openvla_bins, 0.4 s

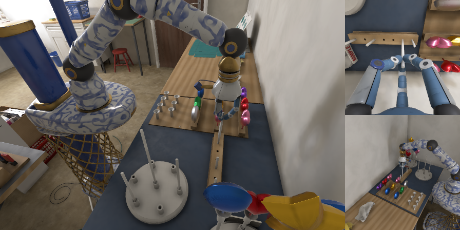R 181 2 618, 8 76 64, 69 -51 52, 3, tips 0 -9 147, 9 4 147, -8 4 148. Base. Camera 600, -7 -76 -64

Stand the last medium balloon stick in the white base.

126 111 113 128 128 128 0 128 128 128 128 128 128 128 128 128 128 128 128
